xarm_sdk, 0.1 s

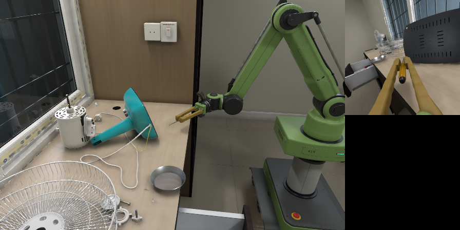R 258 -741 69, 80 -60 -1, -60 -80 0, 10. Camera 1252 -644 606, -88 -12 -46, -13 99 0
arm.set_servo_cartesian([257.7, -741.4, 68.6, -147.0, -89.6, -70.2])
arm.set_gripper_position(85)

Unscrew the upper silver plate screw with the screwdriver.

arm.set_servo_cartesian([264.7, -731.2, 108.8, -213.9, -85.8, -4.8])
arm.set_gripper_position(1)
